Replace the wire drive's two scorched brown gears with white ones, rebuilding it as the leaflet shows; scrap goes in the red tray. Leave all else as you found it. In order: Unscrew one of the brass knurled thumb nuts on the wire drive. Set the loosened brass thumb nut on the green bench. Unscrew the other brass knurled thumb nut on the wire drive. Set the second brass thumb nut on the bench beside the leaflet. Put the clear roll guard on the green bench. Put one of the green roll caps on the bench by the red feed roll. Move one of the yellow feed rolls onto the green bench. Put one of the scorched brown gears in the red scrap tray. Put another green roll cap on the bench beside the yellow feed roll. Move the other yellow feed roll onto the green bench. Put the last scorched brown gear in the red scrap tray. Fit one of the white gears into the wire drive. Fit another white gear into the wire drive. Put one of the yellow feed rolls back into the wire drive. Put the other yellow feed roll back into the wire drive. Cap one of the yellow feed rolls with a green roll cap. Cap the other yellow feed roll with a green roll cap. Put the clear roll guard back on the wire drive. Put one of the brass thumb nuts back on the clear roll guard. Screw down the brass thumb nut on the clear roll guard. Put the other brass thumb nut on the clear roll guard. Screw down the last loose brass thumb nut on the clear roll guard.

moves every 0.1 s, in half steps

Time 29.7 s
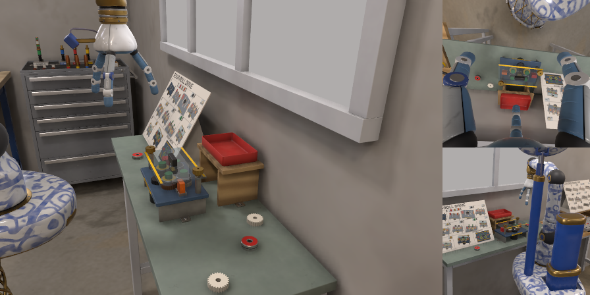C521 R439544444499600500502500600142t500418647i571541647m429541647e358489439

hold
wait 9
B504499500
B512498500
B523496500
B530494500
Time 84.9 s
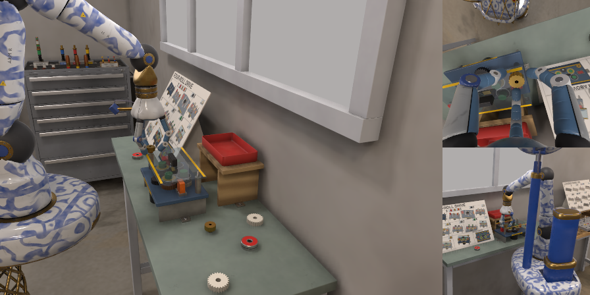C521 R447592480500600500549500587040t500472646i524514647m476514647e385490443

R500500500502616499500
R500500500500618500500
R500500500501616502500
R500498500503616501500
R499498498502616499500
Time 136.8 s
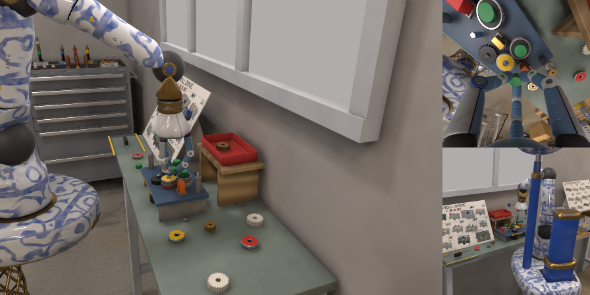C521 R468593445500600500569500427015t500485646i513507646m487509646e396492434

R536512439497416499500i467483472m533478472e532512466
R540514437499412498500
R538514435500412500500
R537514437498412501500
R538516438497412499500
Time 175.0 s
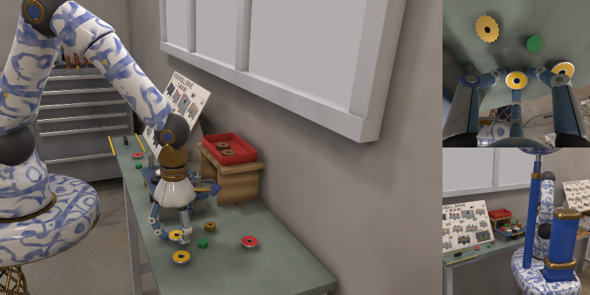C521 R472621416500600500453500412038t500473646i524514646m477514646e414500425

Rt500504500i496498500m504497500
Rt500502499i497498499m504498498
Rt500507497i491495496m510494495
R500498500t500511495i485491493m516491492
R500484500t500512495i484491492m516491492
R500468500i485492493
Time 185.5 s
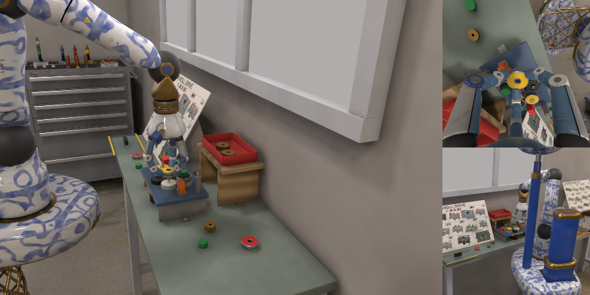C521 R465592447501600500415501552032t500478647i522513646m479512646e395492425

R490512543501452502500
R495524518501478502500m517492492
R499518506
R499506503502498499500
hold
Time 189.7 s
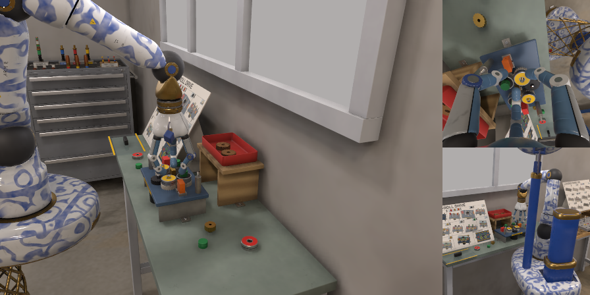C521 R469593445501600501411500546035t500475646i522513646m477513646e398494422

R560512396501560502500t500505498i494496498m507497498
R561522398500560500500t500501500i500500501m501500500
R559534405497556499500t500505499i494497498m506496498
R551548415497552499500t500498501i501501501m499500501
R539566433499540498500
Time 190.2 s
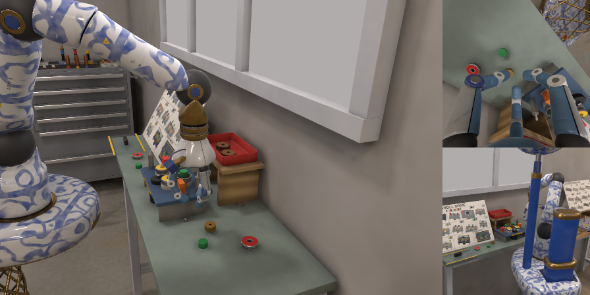C521 R484601418499600501449499586026t500479646i518511645m482511645e411503411

R528576452499528498500
R516566474499514498500
R507548493499504498500
R500526500
R498508501499500498500
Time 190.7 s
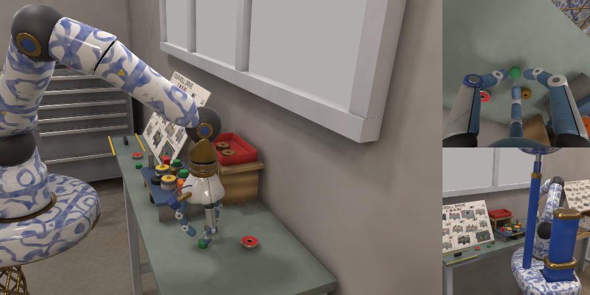C521 R488616411499600501460499592031t500476646i520512646m480512646e419510406

hold
hold
R500500500
R501502497
R501506494
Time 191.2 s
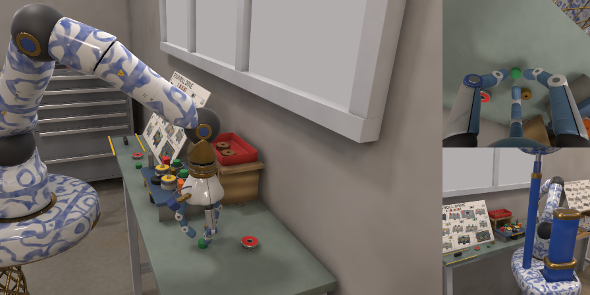C521 R488616411500600500460500592031t500476646i520512646m480512646e419509406

R499508496
R499508498
R500508500
R500510500
R500510500
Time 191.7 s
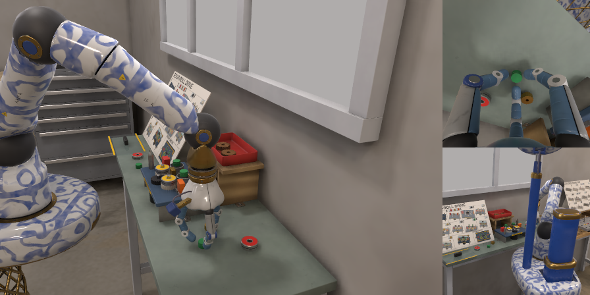C521 R488619410500600500460500592031t500476646i520512646m480512646e420510405

R500510500
R500510500
R500510500
R500508500
R500508500
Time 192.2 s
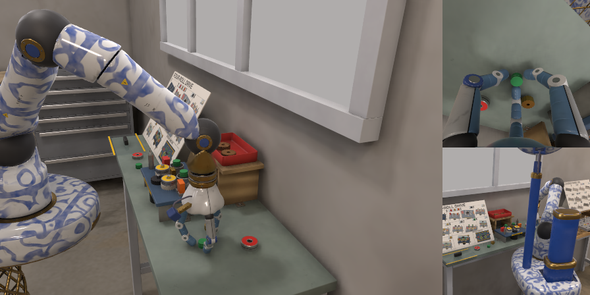C521 R488622410500600500461500592031t500476646i520512646m480512646e421512405

R500510500
R500500500
Ri501500501
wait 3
R500500500
Rt500503500i498499500m502499500
R500498500t500504500i496498500m504498500
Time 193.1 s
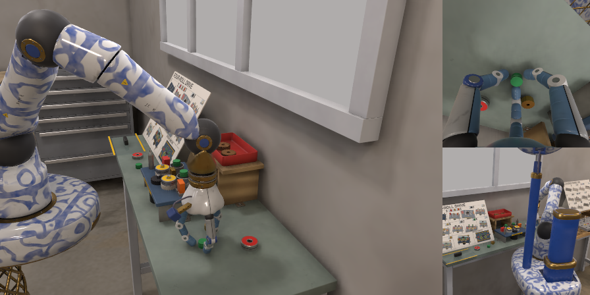C521 R488622410500600500460500592030t500477646i520512646m480512646e421512405

R500496500t500504500
Rt500504500i496498500m504498500
Rt500504500i496498500m504498500
Rt500504500i496498500m504498500
Rt500502500i501500500m500500501
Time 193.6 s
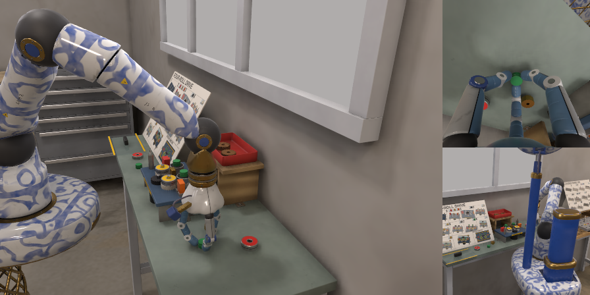C521 R488621410500600500460500592019t500483647i515509647m484509647e421511405

Rt500505498i494496497m507496497
Rt500510495i487492492m513492492
R500496500t500513493i482490489m518489489
R498482501i483491490m517490490
R497464502499502498500
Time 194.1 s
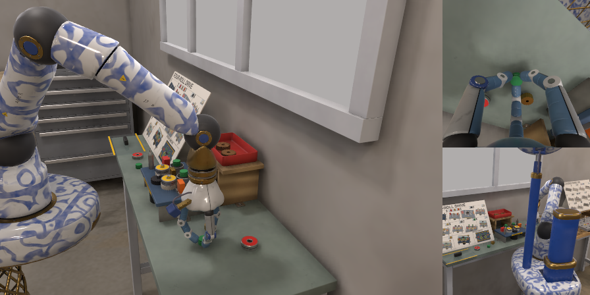C521 R488618410500600500461500592016t500484646i514508645m486508646e420511405

R492442510500508500500i484491491
R485426525500518500500
R472424548500534500500
R459430571501550502500
R449446585501560502500
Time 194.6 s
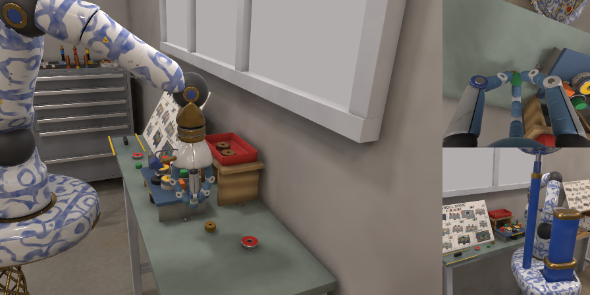C521 R481599423501600499491501600016t500484646i514508645m486508646e409500416

R445462593501566502500
R442470597503570501500
R442474597503568501500
R445482593503566501500
R453494580503556501500
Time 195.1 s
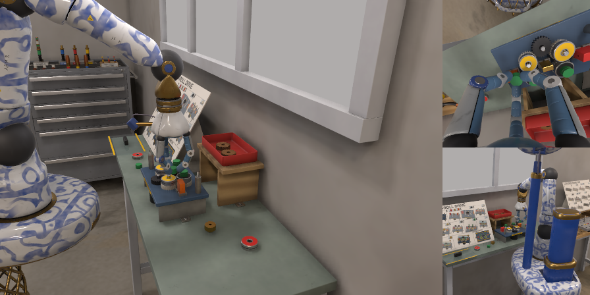C521 R466592449501600499552500585016t500484646i514508645m486508646e395492432

R472512548501534502500
R489526519501514502500
R499520506
hold
hold
Ri484492492
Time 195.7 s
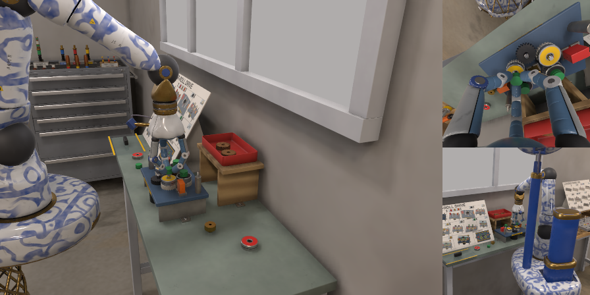C521 R463596453501600499561500579016t500484646i514508645m486508646e395492434

R499500498
R498504497
R498506497
R499508498
R500508500
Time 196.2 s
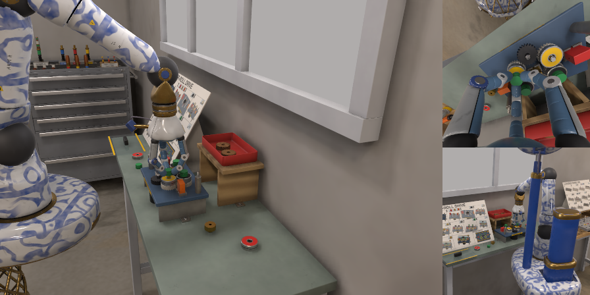C521 R463597453501600499561500579016t500484646i514508646m486508646e395492433

R500508500
R500506500
R498504501
hold
hold
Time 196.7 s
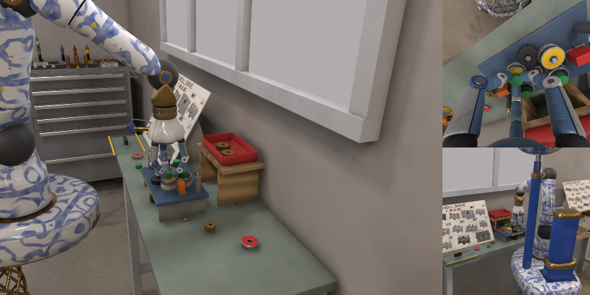C521 R463599453501600499561500579016t500484646i513508646m486508646e396492433

hold
R500504500
R500510500
R500512500
R498512501
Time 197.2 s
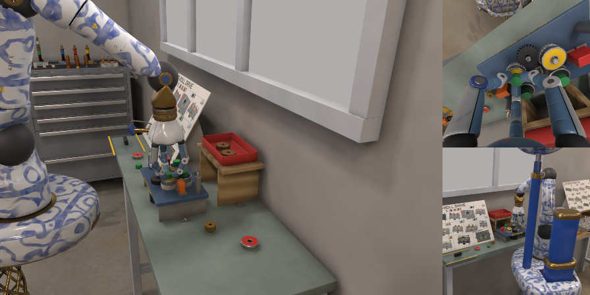C521 R463600453501600499561500579016t500484646i513508646m485508646e397492433

R500516500501502502500
R497518499
R500500500500500500500i485491491
hold
hold
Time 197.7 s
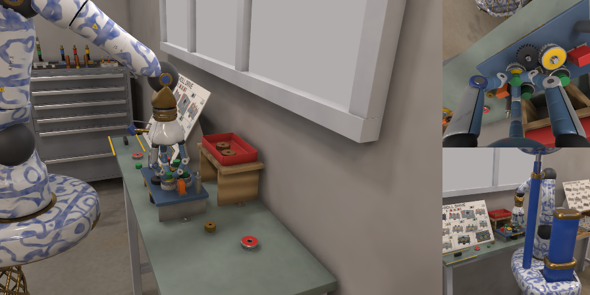C521 R463600453501600500561500579016t500484646i513508645m485508646e397492433

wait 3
R497498499
R497494499
hold
hold
Rt500509496i488493494m513493493
R500498500t500503499i496498498m505497498
Rt500499500i501500500m499500500
Rt500499500i501501500m499501500
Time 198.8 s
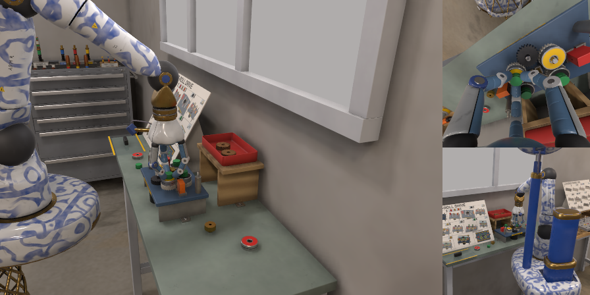C521 R463599453501600500561500579017t500484646i514508646m485509647e397492433

Rt500498500i501501500m499501500
Rt500498500i502501500m498501500
Rt500496500i504502500m496502500
Rt500496500i505502500
Rt500496500
R500498500
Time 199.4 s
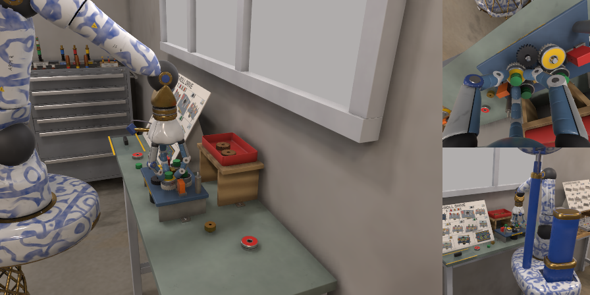C521 R463599453501600500561500579030t500477646i519511646m479512647e397492433

R500484500
R497468502
R486452519500494500500
R475446541501488502500
R459460569499482503500
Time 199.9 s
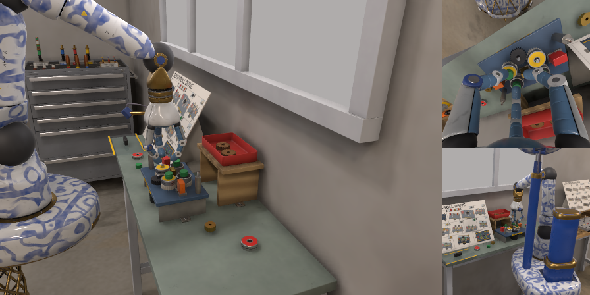C521 R459588459501600500556500583031t500476646i520512646m479512647e389490436

R446480592498476501500
R440498601500472500500
R439508602501472502500
R440514601502472503500
R440518601502472503500
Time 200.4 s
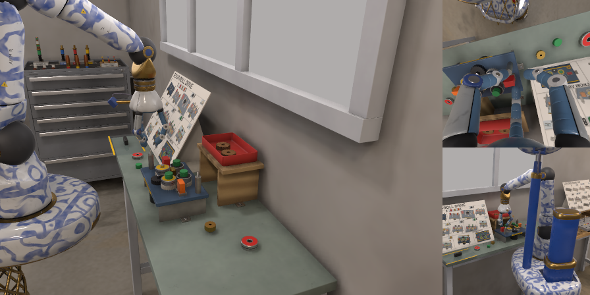C521 R443589487500600499533501594031t500476646i520512646m479512647e386490441

R442524597501474502500
R446534592503474501500
R452550583503478501500
R459564571503482501500
R471576553503486501500
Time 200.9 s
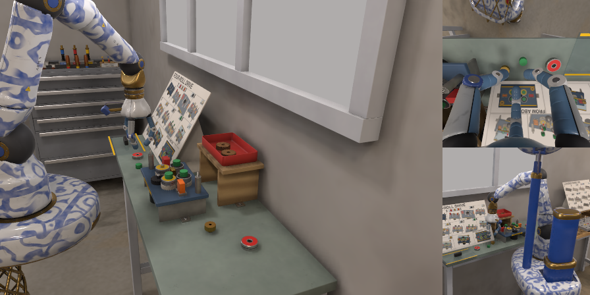C521 R430602510500600499512501599031t500476646i520512646m479512647e400494447

R480580535503490501500
R490566517
R496546505503498501500
R500526500
hold
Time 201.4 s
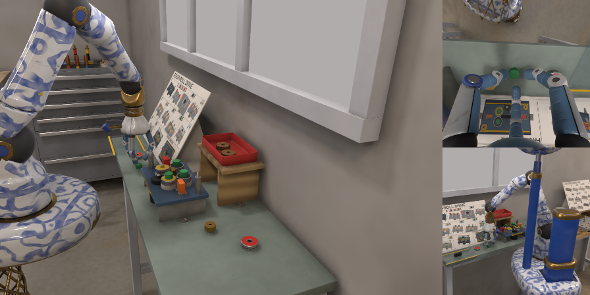C521 R428616513499600500509500600031t500476646i520512646m479512647e411500454

R499500498500500500500
hold
hold
R503502498
R506506494
R503508493
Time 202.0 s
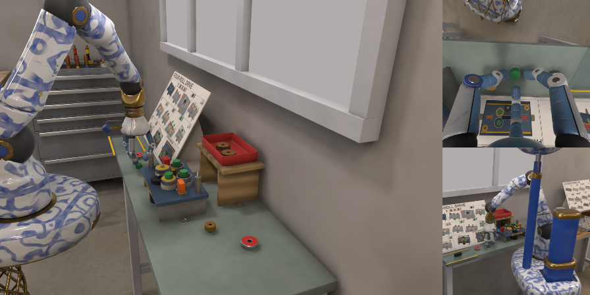C521 R429616513499600500509500600031t500476646i520512646m479512647e411500454

R501508497
R500508500
R500510500
R500510500
R500510500
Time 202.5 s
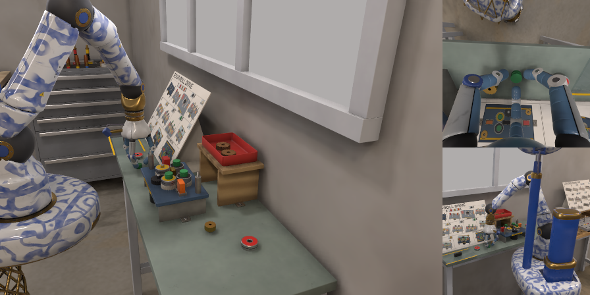C521 R429619512499600500509500600031t500476646i520512646m479512647e412501455

R502510499
R502510499
R500510500
R500508500
R500500500
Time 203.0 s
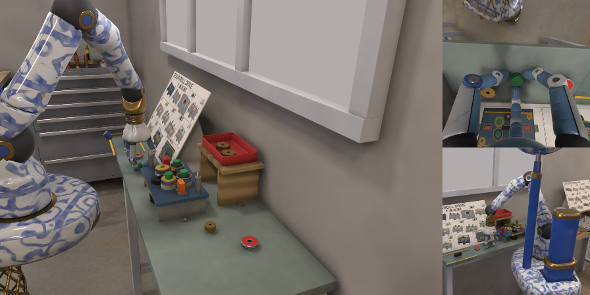C521 R429621512500600500509500600031t500476646i520512646m479512646e414502456

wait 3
Rm500501500
hold
hold
R499498498t500504500i497498500m504498500
R499496498
R500496500i497498500m504497500
Rt500504500i496498500m504497500
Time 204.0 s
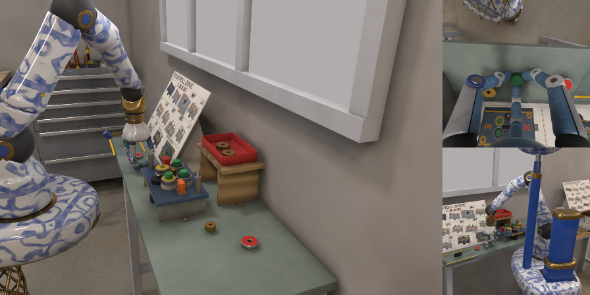C521 R429621512500600500509500600023t500480646i517510646m483510647e413501455

Rm504497500
Rt500504500i496498500m504498500
Rt500499500i499500500m502499499
Rt500505497i493496496m508496495
Rt500510495i486492492m515492491
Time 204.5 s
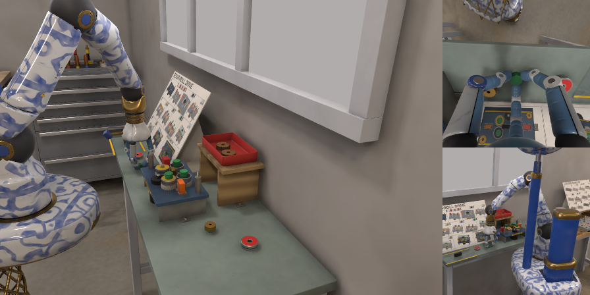C521 R429621512499600500509500600017t500483646i515508646m486508646e413501455

R500490500t500514494i483490490m517490490
R499474498t500513494m516491491
R499454496
R504434492499498498500
R513418479499494498500
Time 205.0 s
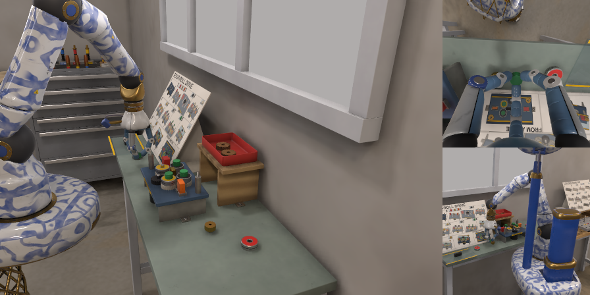C521 R430608511501600500507500600016t500484646i514508646m487507645e407497451

R523410463500488500500
R537416444498482501500
R548432429498478501500
R555450417498474501500
R558464410497470499500
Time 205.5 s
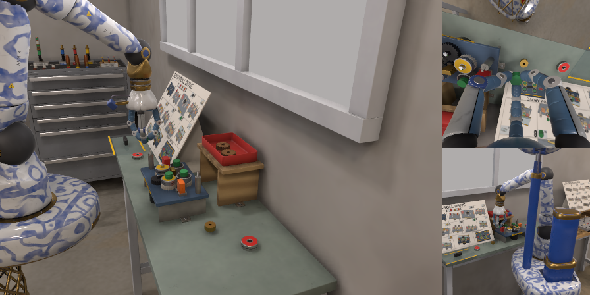C521 R440590495500600501490499600016t500484646i514508646m487507645e390490442

R559474409497470499500
R559484409497472499500
R555504417497474499500
R546528433497478499500
R532540454497486499500
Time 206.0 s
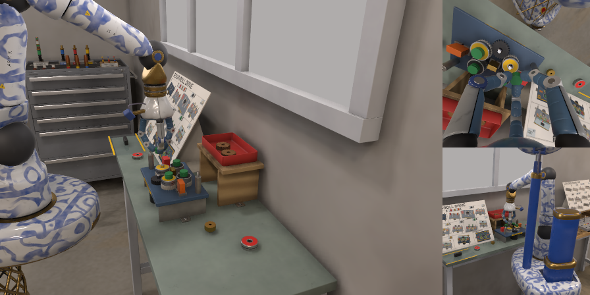C521 R455591471500600500464500593016t500484646i514508646m487507645e389490438

R514540478i484490490m514491492
R504528495
R500512500
hold
hold
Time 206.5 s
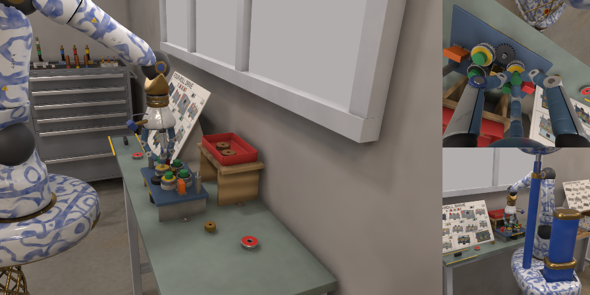C521 R456595470501600499463501593016t500483646i514508645m486507646e394491436

hold
R502502499
R503506501
R503508501
R503508501
R500508500
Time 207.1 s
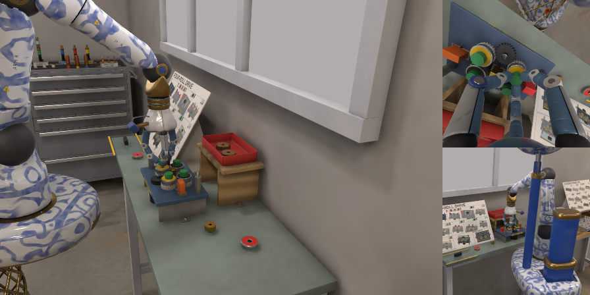C521 R457597470501600499463501593016t500483646i514508645m486507646e395492435

R500508500
R499506498i485489491m515492492
hold
R500500500
hold
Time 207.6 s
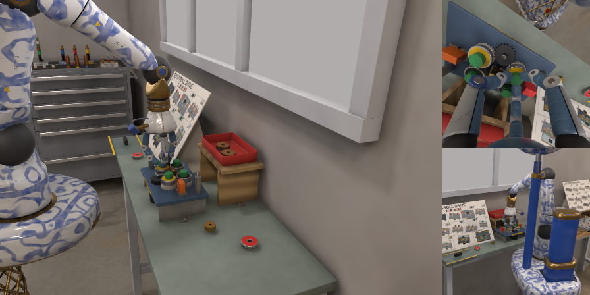C521 R457598470501600499463501593016t500483646i514508646m487507646e396492435

hold
R500502500
R500508500
R500510500
R499510498
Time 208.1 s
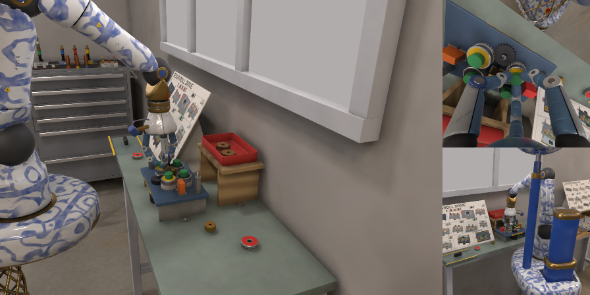C521 R457599470501600499463501593016t500484646i515508645m487507646e397492435

R499514498
R500518500501500502500
R500500500500500500500
R500498500500500500500i484492492m516491491
hold
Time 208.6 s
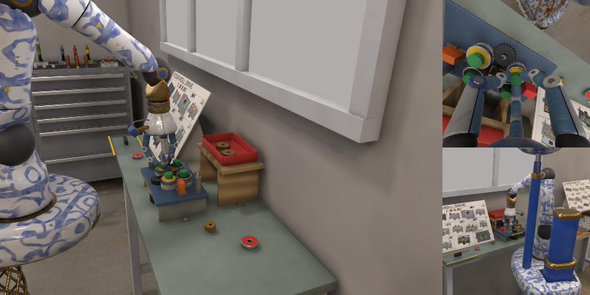C521 R457600470501600500463501593016t500483646i514508645m487507646e397492435

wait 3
R499498498
R499496498
R499496498
hold
Ri484490490
hold
Rt500509496i488492493m513493493
Rt500503499i496497498m504498498
R500498500t500499500i500501500m499500500
Rt500499500i501501500m499501500
Rt500498500i501501500m499501500
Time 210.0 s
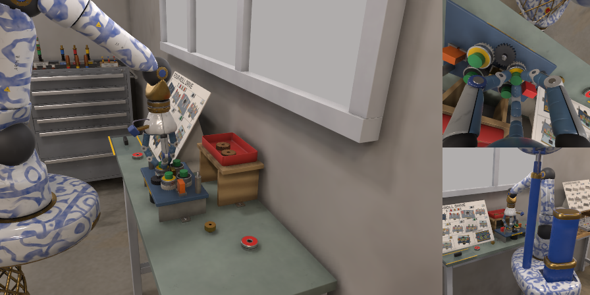C521 R457599470501600500463501593021t500481646i516509646m485509646e397492435

Ri502501500m498501500
Rt500497500i503502500m497502500
Rm496502500
Rt500497500i503502500
R500498500m497502500
R499484498
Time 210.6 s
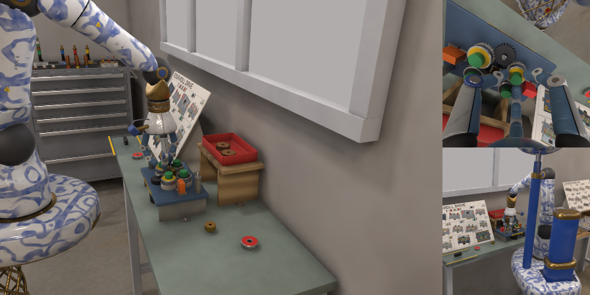C521 R457599470501600500463501593029t500477646i520511646m480511646e396492435

R497468502500502500500t500497500i503502500m497502500
R487454521501518502500t500494500i505503500m495503500
R478450542501538502500
R463466566500560500500
R453488585502578499500
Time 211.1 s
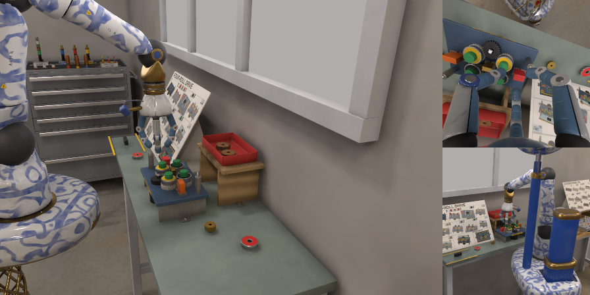C521 R452588478501600500491500600041t500471646i524514646m475514646e389490439

R450506590503584501500
R448516591504584502500
R447520594504584502500
R447520594503586501500
R448520591503586501500
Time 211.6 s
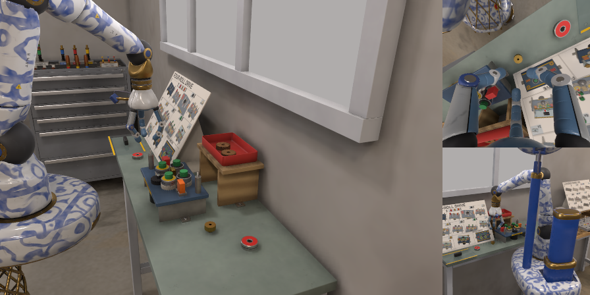C521 R438592504501600499566500575042t500471646i525515646m475514646e395492445

R448520591504584502500
R449520592504584502500
R447522594503586501500
R447522594503584501500
R449520592503584501500
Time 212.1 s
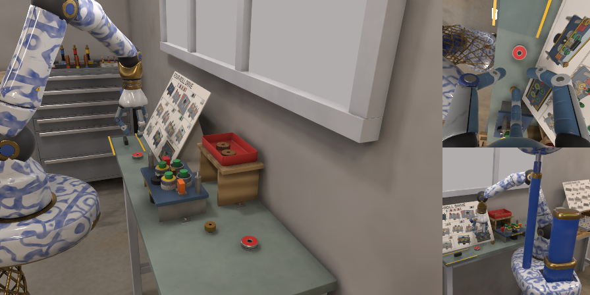C521 R424598530500600499600500503042t500471646i525515646m475514646e402498461

R449520592503586501500
R447522594503586501500
R447522594503586501500
R448522591503584501500
R450524587504580499500
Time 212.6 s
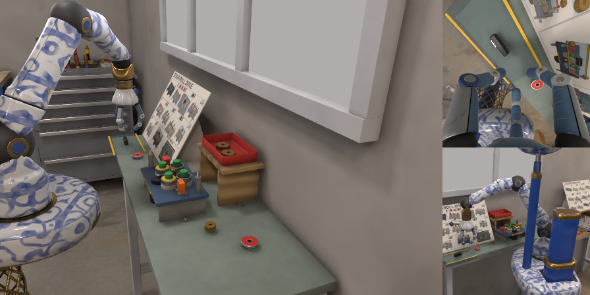C521 R410604556499600499570500428042t500471646i525515646m475514646e400507482

R456528578503570501500
R472532551503546501500
R488532525502524499500
R498520508
hold
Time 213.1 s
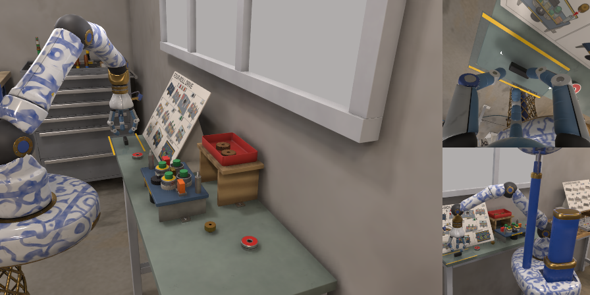C521 R403611568500600499538500407042t500471646i525515646m475514646e396515493

hold
hold
R502510499
R504520499
R504528499502502499500
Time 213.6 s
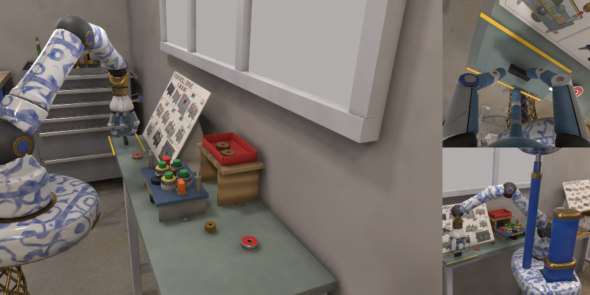C521 R403614568500600500538500408042t500471646i525515646m475514646e397516494

R504528499
R503524498
R502522499t500502500i499499500m502499500
R500514500t500504500i497498500m504498500
hold
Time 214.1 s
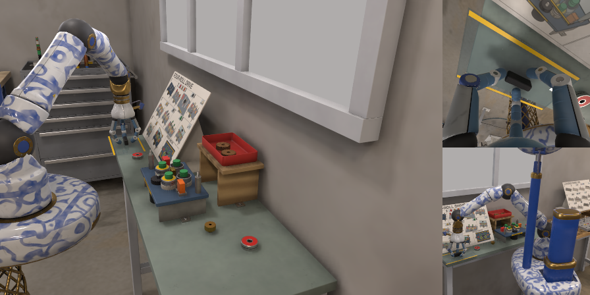C521 R404620568500600500537500407039t500473646i524514646m476514646e397518496

Rt500504500i497498500m504498500
Rt500499500i497498500m504498500
Ri497498500m504498500
Ri497498500m504498500
Ri496498500m504497500
